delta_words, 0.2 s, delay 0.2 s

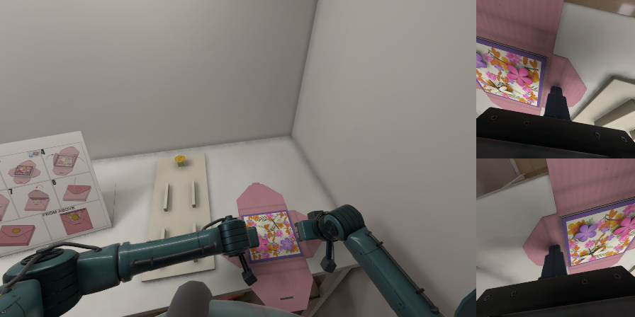R 196 611 346, -14 91 39, -98 -8 -16, 0. L -4 611 317, 3 91 41, -98 10 -15, 0. Base. Head -10 42. Camera 627, 0 67 74, 100 0 0

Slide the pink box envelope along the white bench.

R down 6 near 19 tipnear 2 open 1 L down 7 near 17 tipnear 2 B500500500 E501499
